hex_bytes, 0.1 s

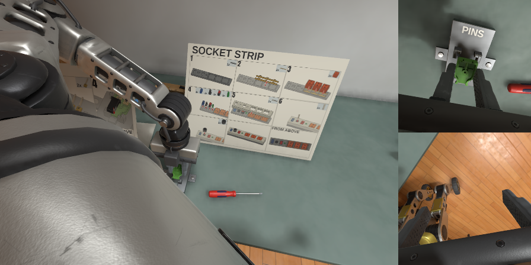R 411 189 -167, 0 100 0, 70 0 -72, 110. L -60 483 236, -4 99 -13, 98 1 -20, 28. Base. Head 46 53. Camera 1329, 0 80 61, 100 0 0

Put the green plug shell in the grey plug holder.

80080080080080080000080D7FD831800800800CD3800800800800800
